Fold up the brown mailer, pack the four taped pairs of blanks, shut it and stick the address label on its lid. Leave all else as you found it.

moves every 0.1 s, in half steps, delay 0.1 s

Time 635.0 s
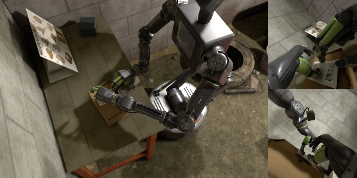C561 R468771399435552445465415462025t515527624i524567625m506567625r490541566l479539559e511778512 L446774391451584525574555460063t521488621i524411626m506411625r490460566l478461560e557754344

R482490496508472482500 L504504504t499518500
R480492492508472482500 L500482502t499518500
R480494488514482480500e436436505 L486470500t498515499
R480498484522492480500e432430487 L472468498500502502500t497508499
R476500480526496480500 L466480488t496494502
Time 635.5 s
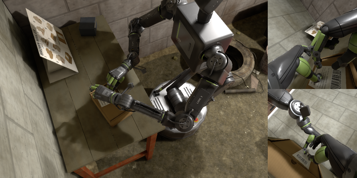C561 R463770396456568442459427445025t515527624i524567625m506567625r490541566l479539559e495762515 L443769391453584526574554460080t519505621i524411626m506411625r490460566l478461560e554752344

R474506478526500480500 L468500480t496490503
R484514484518500484500 L482518484t498490503
R496526494510500490500 L496526496t499495502
R502534500506500496500 L502524502t500499501
R502534500502500500500 L502522502
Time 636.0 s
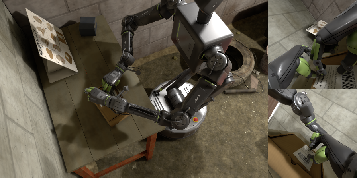C561 R459776393465581453452441435024t515528624i524567625m506567625r490541566l479539559e489755509 L438772388452584526573555460065t515491625i524411626m506411625r490460566l478461560e551752347

R500524500 L502522502t499506500
Rt501494501 Lt500508500
Rt501490502 Lt501510500
Rt501488503 Lt501511500
R496514500t501487503 Lt501513499
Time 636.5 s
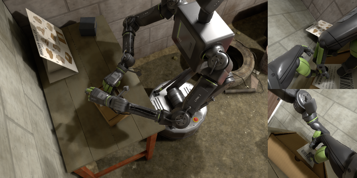C561 R460778393465581452452441435018t515534623i524567625m506567625r490541566l479539559e489756509 L439772388452584526574554460064t515489625i524411626m506411625r490460566l478461560e551752347

R496518500t501486503 Lt501514499
R496520498t501484503 Lt501515499
Rt501483503 Lt501516499
Rt501481503 Lt501517499
Rt501480503 Lt502517498
Rt501479503 Lt502518498
R498516500t501478503 L502518500t502518498
R498490500t500477503e492486500 L502492500t502519498
R498460500t500476503 L502466498
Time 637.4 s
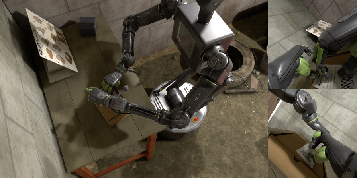C561 R459777393465581452452441435021t516531623i524567625m506567625r490541566l479539559e489755509 L438772388452584526573554459068t515493624i524411626m506411625r490460566l478461560e550751347

R498450504t498481502 L502456498502498500500
R500450510500498500500t499500500 L506460502500498500500t499494501
R494456520500496500500t499513499 L512470500498496500500t499488502
R484462530502496500500t500496498i500518500m500517500 L514480498498494498500t499488502e504486486
R474468542502496498500t500490499i500522500m500521500 L516486492500494496500t500493501e508486484
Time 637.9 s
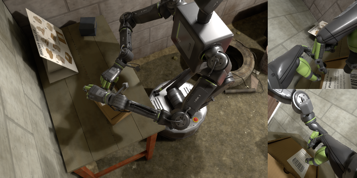C561 R457766396466581453453442434035t515517625i524568625m506568625r490541566l479539559e484746513 L439763387453585524575553461075t515501624i524411626m506411625r490460566l478461560e551747344

R466472554502496498500m500519500 L520488488500496496500
R459476564502496500500 L528488486498496496500t500498500
R453482574502496500500e503452568 L534488482498494496500
R449488584500496498500e507444570 L540488480498494498500
R447490584500496498500e511448564 L544490476498496496500
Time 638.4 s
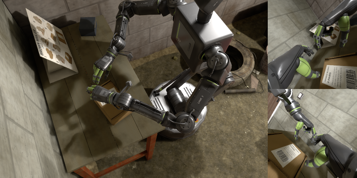C561 R446760413469583453455444431069t515504625i524589625m506589626r490541566l479539559e485733530 L446761383455587521579550465070t515496625i524411626m506411625r490460566l478461560e558746338

R468494552 L548492472498496496500
R490496518 L552494468500494496500
L558494464500494496500
L564494463498496496500
L568494461498496496500
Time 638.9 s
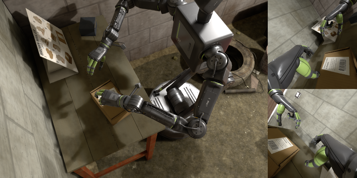C561 R440759422470583453455444430070t515504625i524589625m506589626r490541566l479539559e486730536 L460759375457588517582547468070t515496625i524411626m506411625r490460566l478461560e572744330

R502498500 L572494459500496496500
L576496457500496496500
L580496453498494496500
L584496451498494496500
L580496453498496496500
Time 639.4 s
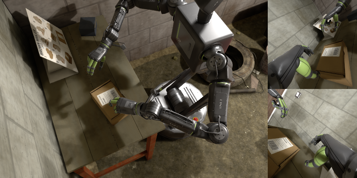C561 R440759422470583453455444430070t515504625i524589625m506589626r490541566l479539559e486730536 L481758362459590514585544472070t515496625i524411626m506411625r490460566l478461560e595736323

L550498470
hold
hold
hold
hold
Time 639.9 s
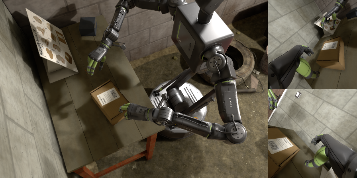C561 R440759422470583453455444430070t515504625i524589625m506589626r490541566l479539559e486730535 L489758357460591513586542472070t515496625i524411626m506411625r490460566l478461560e601732322

hold
R504496502
R506496502 L502496502
hold
hold
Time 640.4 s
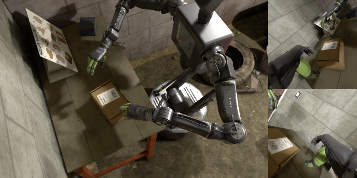C561 R440759422470583453455444430070t515504625i524589625m506589626r490541566l479539559e486730536 L489758357460591513586542472070t515496625i524411626m506411625r490460566l478461560e602732322

L502498502
hold
hold
hold
hold
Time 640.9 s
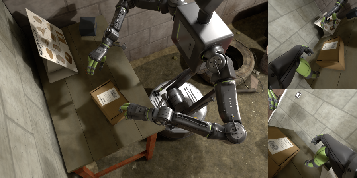C561 R440759422470583453455444430070t515504625i524589625m506589626r490541566l479539559e486730536 L490758357460591513586542472070t515496625i524411626m506411625r490460566l478461560e602732322

hold
hold
hold
hold
hold
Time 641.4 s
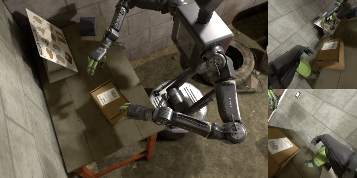C561 R440759422470583453455444430070t515504625i524589625m506589626r490541566l479539559e486730536 L490758357460591513586542472070t515496625i524411626m506411625r490460566l478461560e602732322

done
